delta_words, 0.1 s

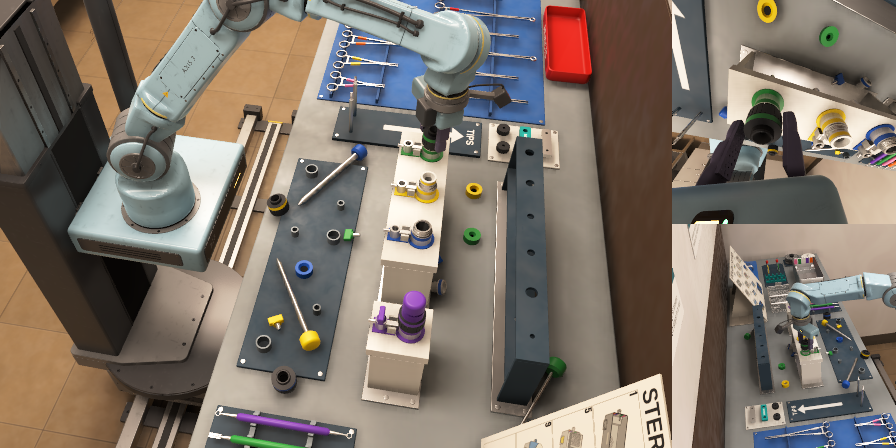R 171 755 791, 1 100 -1, 36 -2 -93, 44. Base. Camera 917, 0 77 63, 100 0 0

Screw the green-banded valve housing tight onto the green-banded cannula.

R right 8 away 6 ccw 27 tipleft 1 B500500500
